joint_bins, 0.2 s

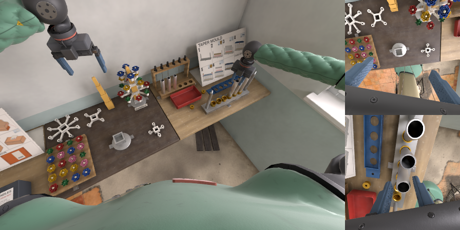R joints 58 65 -76 100 74 -77 81, 724 -470 181, 0 0 -100, -72 -70 0, 40. L joints 74 60 -68 130 -91 101 -111, 588 250 464, 0 0 -100, 0 -100 0, 110. Torso joints 946. Base. Camera 133 -10 840, 52 -6 -85, -12 -99 0

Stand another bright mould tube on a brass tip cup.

133 130 133 134 132 118 130 92 128 128 128 128 128 128 128 255 128 128 128 128
